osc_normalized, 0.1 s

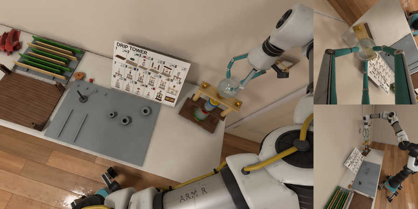R 32 -849 428, 1 0 -100, 61 79 0, 50, tips 0 -31 198, 27 16 199, -28 15 199. Base. Camera 44 -343 1001, 20 -33 -92, -69 -72 10

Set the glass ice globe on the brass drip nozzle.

[0.001, -0.001, -0.017, 0.000, 0.000, 0.000, 0.60, 0.000, 0.000, 0.000, 0.000, 0.000, 0.000, 0.000, 0.000, 0.000, 0.000, 0.000, 0.000]
